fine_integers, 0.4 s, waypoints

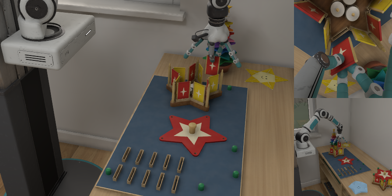R 628 275 933, 1 10 -99, 13 99 10, 3, tips 0 -10 147, 102 -33 138, 6 7 147, -6 7 147, -106 -34 136. Base. Camera 691 -1012 1561, -21 81 -54, 97 25 0
62759,27515,93289,2056,31227,1631,315,0,-1010,14677,10230,-3288,13776,643,681,14711,-632,677,14721,-10571,-3409,13567,0,0,0

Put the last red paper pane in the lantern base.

62837,27450,87696,2134,31184,1660,0,0,-614,14476,10202,-3273,13797,258,314,14437,-240,316,14453,-10659,-3431,13495,5,-1,0
